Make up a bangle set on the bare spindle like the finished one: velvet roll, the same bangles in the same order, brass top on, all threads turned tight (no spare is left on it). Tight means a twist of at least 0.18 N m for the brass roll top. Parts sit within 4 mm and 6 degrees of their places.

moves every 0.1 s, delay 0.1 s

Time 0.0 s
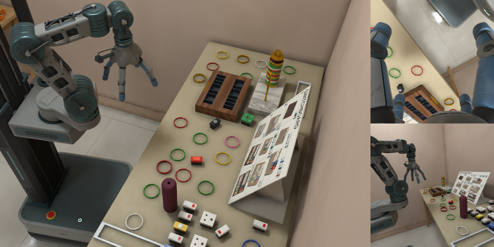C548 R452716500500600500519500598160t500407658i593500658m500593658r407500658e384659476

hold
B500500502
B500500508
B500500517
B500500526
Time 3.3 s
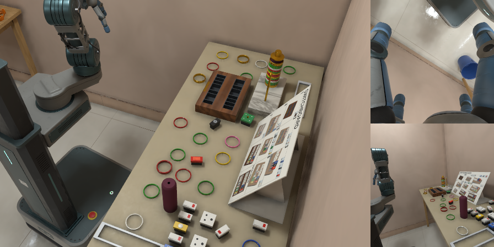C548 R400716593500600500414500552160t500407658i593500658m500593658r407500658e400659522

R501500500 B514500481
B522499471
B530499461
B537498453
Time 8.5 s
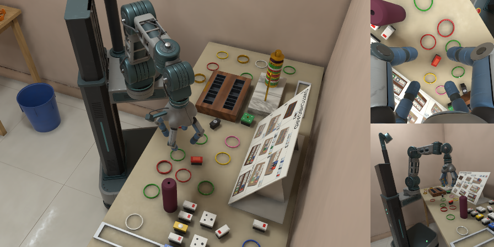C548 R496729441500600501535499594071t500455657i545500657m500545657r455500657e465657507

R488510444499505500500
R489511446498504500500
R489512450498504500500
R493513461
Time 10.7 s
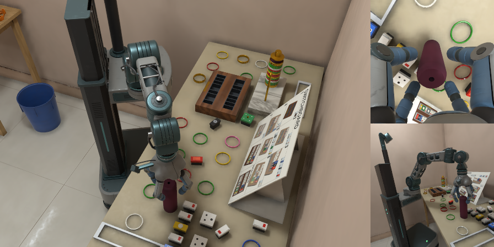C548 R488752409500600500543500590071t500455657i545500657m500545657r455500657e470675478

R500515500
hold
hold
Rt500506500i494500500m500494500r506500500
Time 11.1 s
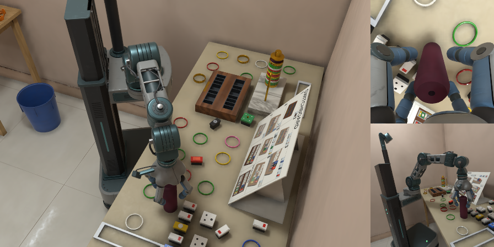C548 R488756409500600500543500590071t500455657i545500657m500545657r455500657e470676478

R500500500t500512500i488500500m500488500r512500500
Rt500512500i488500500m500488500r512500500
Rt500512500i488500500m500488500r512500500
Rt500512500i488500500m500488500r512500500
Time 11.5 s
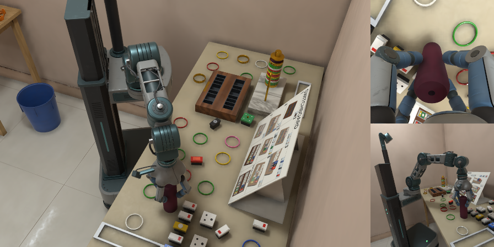C548 R488756409500600500543500590046t500468658i533500658m500533658r466500658e470675478

Rt500501499i497500499m500499499r502500499
Rt500506496i492500496m500490495r510500495
Rt500511494i483500492m500481491r519500491
R501498501t500515493i478500489m500476489r524500489
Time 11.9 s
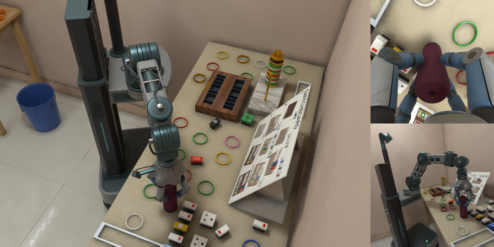C548 R488756409500600500543500590044t500469657i531500657m500533657r468500657e470675478

R504490507500501500500t500514494i479500490m500477490r523500490
R508481515
R515475527500503500500i480500491
R522472537500505500500
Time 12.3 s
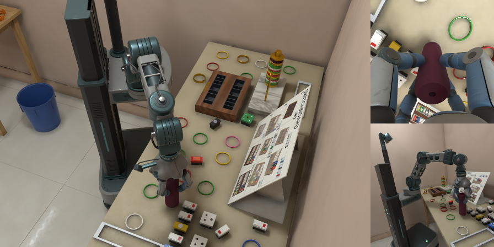C548 R491751414500600500544500590043t500470656i530500657m500532657r468500657e470673481

R527473544501506500500
R528475546501506500500e502480533
R528477546501506500500
R528478546501506500500
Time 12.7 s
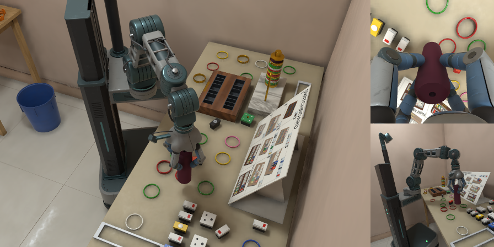C548 R502740432500600499551501586043t500470656i530500657m500532657r468500657e472663495

R531479546501506500500
R532480545501506500500
R532480545501506500500
R533481545501506500500
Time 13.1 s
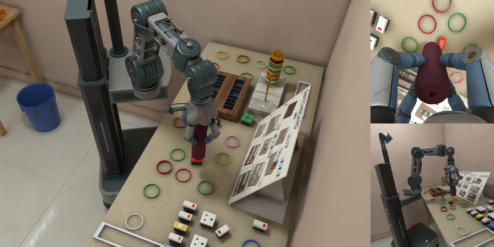C548 R515732450500600499559500581043t500470656i530500657m500532657r468500657e474657508

R533481545501505500500
R534482545501505500500
R534482544501506500500
R535483544501506501500
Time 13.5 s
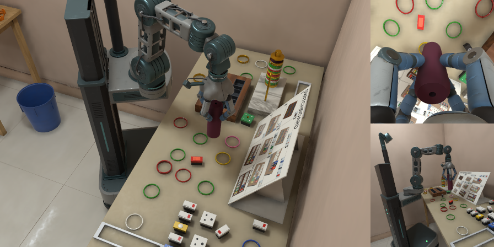C548 R529724469500600499565500576043t500470656i530500657m500532657r468500657e476655518

R535483544501506500500
R536484543500506500500
R536484542500506500500t500513495i480501491m499477490r523501490
R537485543501506500500e520501507
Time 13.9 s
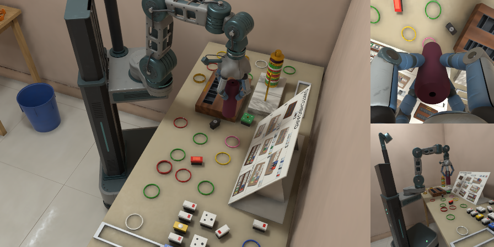C548 R544717487500600499572500569043t500470656i530500657m500532657r468500657e482655525

R537485542501506500500i480501491m499477490r523501490
R537486541500505500500i480501491m499477490r523501490
R539486542500505500500i480501491m499477490r523501490
R539487542500506500500i480501491m499477489r523501489
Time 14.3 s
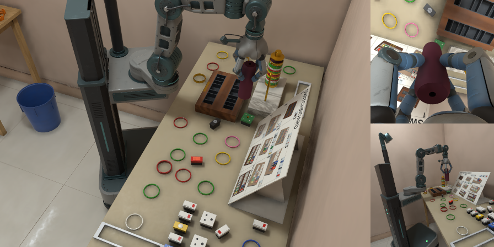C548 R560711505500600500578500563043t500470656i530500657m500532657r468500657e492655529

R539487541500506500500i480501491m499477489r523501489
R540489540500506500500i480501491m499477490r523501490
R541492539500505499500i480501491m499477490r523501490
R538495536500504499500i480501491m499477490r523501490
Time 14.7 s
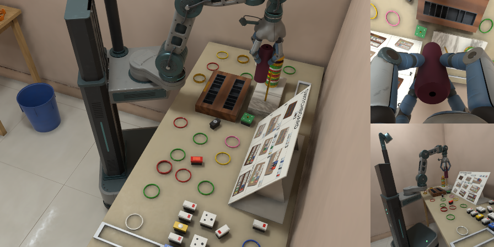C548 R580705524500600500583500555043t500470656i530500657m500532657r468500657e511658536

R529499527i480501491m498477490r523501490
R519503517i480501491m498477490r523501490
R509503508i480501491m498477490r523501490
Ri480501491m498477490r523501490
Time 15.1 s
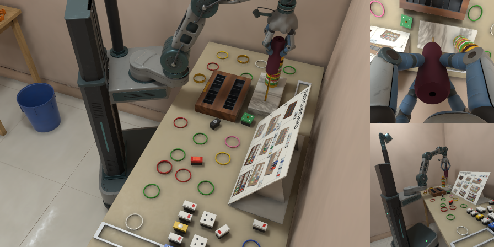C548 R589706532500600500584500554043t500470656i530500657m500532657r468500657e519660540

R500500500i480501491m498477490r523501490
Ri480501491m498477490r523501490
Ri480501491m498477490r523501490
Ri480501491m498477490r523501490
R499500500i480501491m498477490r523501490
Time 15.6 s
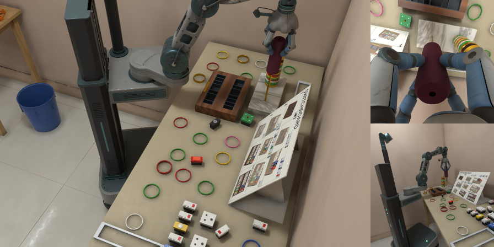C548 R589706532500600500584500554043t500470656i530500657m500532657r468500657e520660540

Ri480501491m498477490r523501490
Ri480501491m498477490r523501490
Ri480501491m498477490r523501490
Ri480501491m498477490r523501490
Ri480501491m498477490r523501490
R499501500i480501491m498477490r523501490
R498502500i480501491m498477490r523501490
